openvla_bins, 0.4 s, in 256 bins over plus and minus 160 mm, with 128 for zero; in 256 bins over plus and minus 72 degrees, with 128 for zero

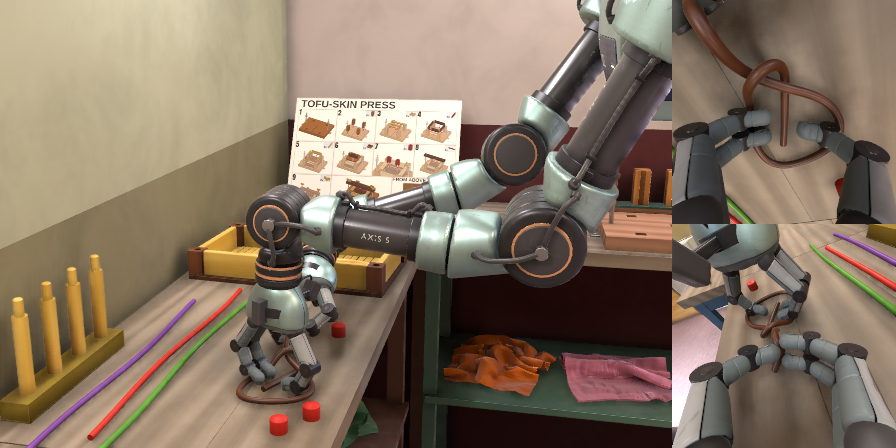R -67 162 1140, -23 67 -71, -91 12 41, 0, tips 0 -12 129, 12 4 131, -12 5 131. L -80 215 1061, -5 96 29, 78 21 -59, 24, tips 0 21 128, 12 -20 130, -12 -20 130. Base. Camera 1278, 0 -97 -26

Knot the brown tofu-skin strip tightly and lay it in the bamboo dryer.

128 128 128 128 128 128 0 128 128 128 128 128 128 128 128 128 128 128 128 128 128 128 25 128 123 128 128 133 128 128 134 128 128 128 128
